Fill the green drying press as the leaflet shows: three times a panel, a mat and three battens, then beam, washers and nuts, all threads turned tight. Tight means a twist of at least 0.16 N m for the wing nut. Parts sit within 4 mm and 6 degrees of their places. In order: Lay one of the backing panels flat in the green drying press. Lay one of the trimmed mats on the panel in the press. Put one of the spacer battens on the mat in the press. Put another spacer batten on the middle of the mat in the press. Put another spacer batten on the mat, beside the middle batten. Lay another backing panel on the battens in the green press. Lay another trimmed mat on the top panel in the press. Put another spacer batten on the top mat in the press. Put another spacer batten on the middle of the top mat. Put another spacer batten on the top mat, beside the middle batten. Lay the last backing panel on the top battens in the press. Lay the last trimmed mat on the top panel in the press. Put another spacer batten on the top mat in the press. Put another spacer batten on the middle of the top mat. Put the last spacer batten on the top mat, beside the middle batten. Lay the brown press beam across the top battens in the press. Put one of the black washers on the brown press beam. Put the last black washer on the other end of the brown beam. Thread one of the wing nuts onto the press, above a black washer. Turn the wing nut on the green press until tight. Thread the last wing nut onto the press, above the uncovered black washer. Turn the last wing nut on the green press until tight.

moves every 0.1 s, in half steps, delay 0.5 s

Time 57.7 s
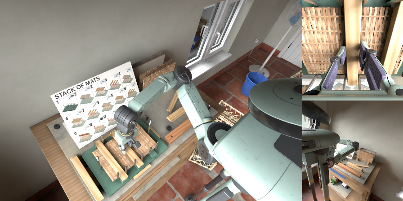C549 R493703353500600500426500433029e552648421

hold
hold
R500486500
R500458500
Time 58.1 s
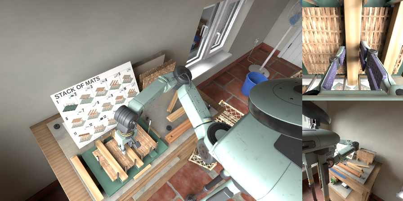C549 R493703353500600500426500433042e552648421

R500432500
R500416500
R502420506
R505432517500502500500
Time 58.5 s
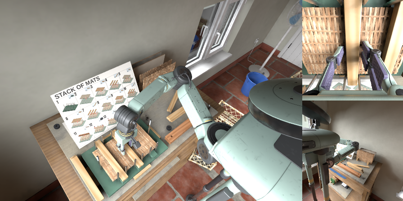C549 R493702353500600500426500433042e552648421

R514452542500506500508
R525476576502512499500
R539494601502518499500
R551502610499522498500
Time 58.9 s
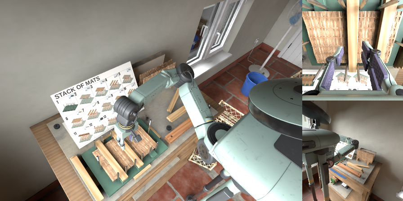C549 R493685354500600500426500433042e553641419

R562504610499528498500e607518528
R566506604501532496500
R572510602501536496500e612508508
R575516599501538496500e620490492
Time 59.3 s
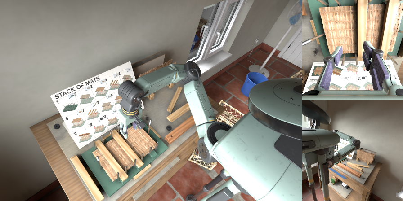C549 R498679368500600500420500440050e566641424

R579522596500540494500e616492484
R579528590500538494500
R579536590499538496500e599518483
R578542586499536496500e597498469
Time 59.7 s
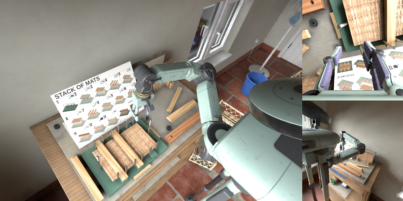C549 R515680394502600499407501463050e589645428

R580544586501538498500e592498464
R580544586502538499500
R580544586502536501500
R582542587504536501500
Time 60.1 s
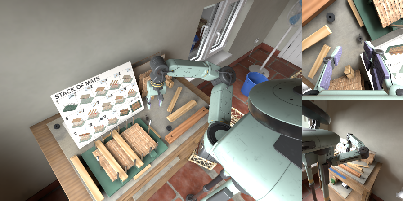C549 R529686412504600498401504488050e613647425

R577536582505534503500
R570538574505530505500
R553540556505522505500
R530538533505514503500
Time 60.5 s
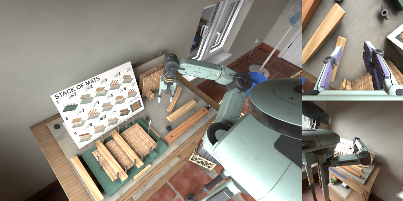C549 R547696430504600496401504516050e632650418

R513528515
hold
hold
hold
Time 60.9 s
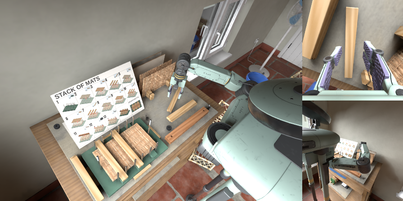C549 R562705447500600499408500538050e644657412

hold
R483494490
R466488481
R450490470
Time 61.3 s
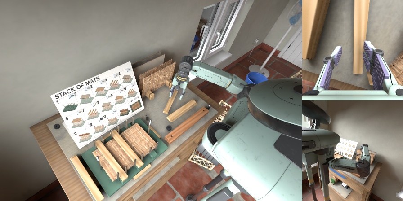C549 R563708448500600500408500539050e645659412

R445498467
R456508475
R473512487
R488508493
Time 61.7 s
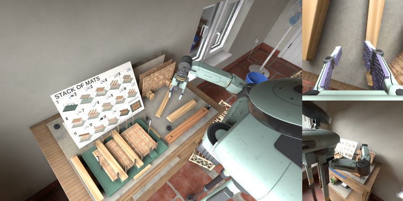C549 R560706446500600500408500539050e643658413

hold
hold
hold
hold
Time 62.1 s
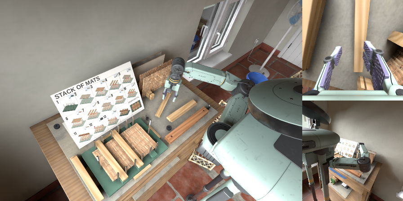C549 R550707440500600500408500539050e637657417

hold
R501502502
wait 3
R487496491
R475496484
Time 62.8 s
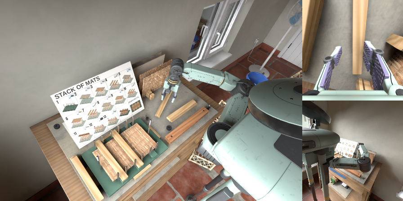C549 R550708440500600500408500539050e637657417

R473500485
R481504491
R490502494
hold
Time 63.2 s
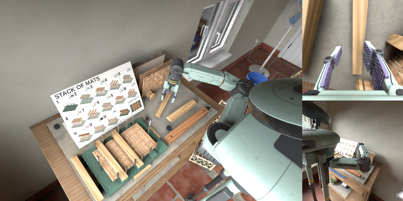C549 R549708440500600500408500539050e636657418

hold
hold
R501514502
R501528502
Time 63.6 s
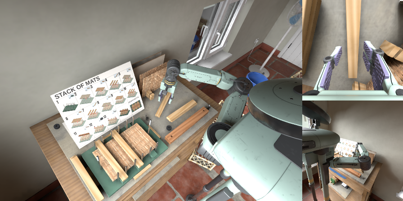C549 R545708437500600500408500539050e633656420

R500530500
R502522499500500500460
R502512499500500500460
R500504500500500500460
R500500500500500500460
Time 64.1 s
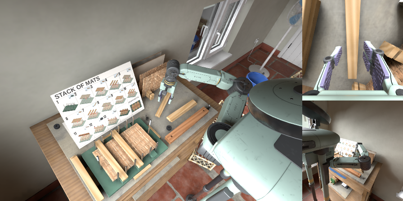C549 R545710437500600500408500539050e633658420

R500500500500500500462
hold
hold
hold
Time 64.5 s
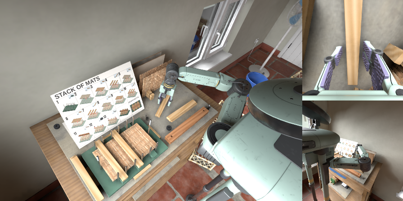C549 R545714437500600500408500539042e634659420

hold
hold
R500496500
R499472498
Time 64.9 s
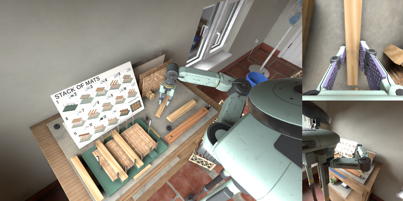C549 R545714437500600500408500539030e634659420

R498446494
R493434469496494499500
R484432442489484499500
R474428420487470504500
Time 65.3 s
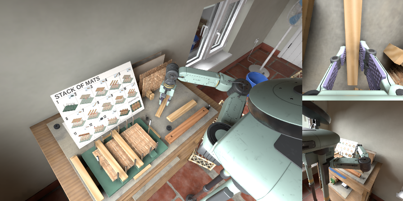C549 R545714437500600500408500539029e634659420

R467426410486460508500
R461422411489450511500
R456416417492442515500
R454420415493444512500e445478517
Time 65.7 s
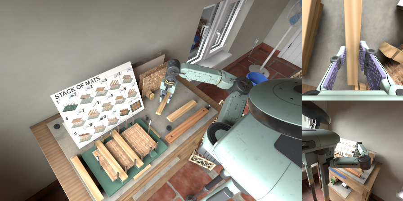C549 R544703433500600498407501536029e632653420

R454424409496448507500e430466515
R455436405502454499500e416454511
R451446399505456495500e402442505
R444458397509458495500e395440496
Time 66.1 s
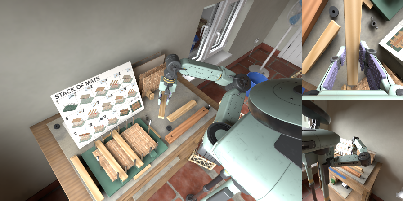C549 R537686414496599490400496505029e625650422

R441472400510460497500e391446489
R443498414511464501500e403462487
R448524431511468503500e421480491
R461556451509476504500e431518507
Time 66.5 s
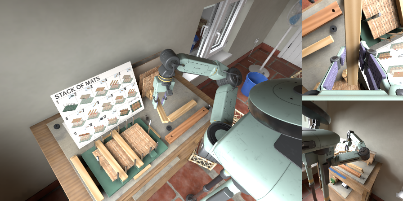C549 R525669392499599488407495464029e607640424

R475574472505484505500e448550523
R486570487e470548521
R495550497
R500524500
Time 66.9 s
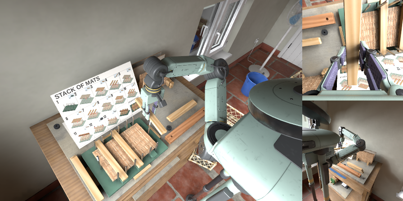C549 R515667374502600496419499441029e585631421

R500508500500500500500
hold
hold
R500512500
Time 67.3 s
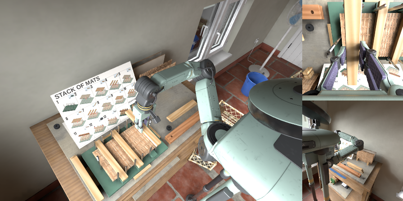C549 R510681368500600500425500434029e578639425

R500526500
R500540500
R500550500
R501560502
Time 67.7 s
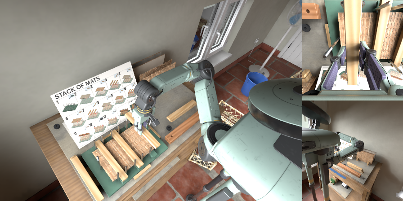C549 R510683368500600500425500433029e578639425

R500566500
R502552499
R502532499
R500516500
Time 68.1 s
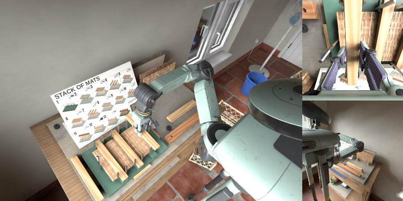C549 R510691368500600500425500434029e577643426

R500504500
hold
hold
R500500500500500500513
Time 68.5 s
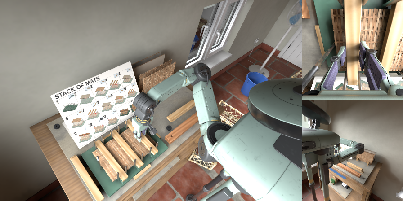C549 R510702368500600500425500434029e577648428

hold
hold
hold
hold
hold
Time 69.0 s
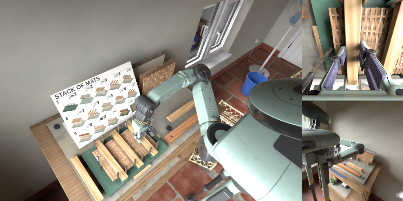C549 R510703368500600500425500434029e577648428

R500484500
R500456500
R500430500
R500414500
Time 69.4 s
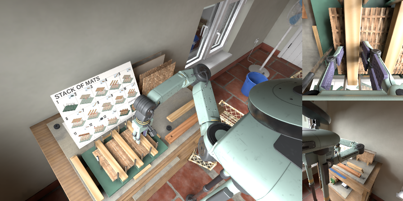C549 R510703368500600500425500434042e577648428

R494420502498500499500
R487438504491502498500
R474458520480508495479e499504502
R464476543464516489500
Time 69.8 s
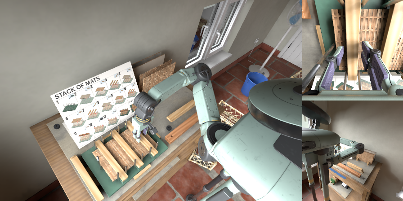C549 R510692368500600500425500434042e578645427

R461482563453524488500
R468476571451526489500
R479472566460524490500
R487476551471518493500
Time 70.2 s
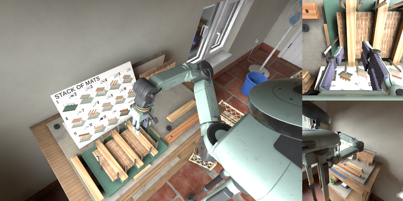C549 R507680370501600493424496436041e577641426

R493486529484510496500
R497494511494504500500
hold
hold
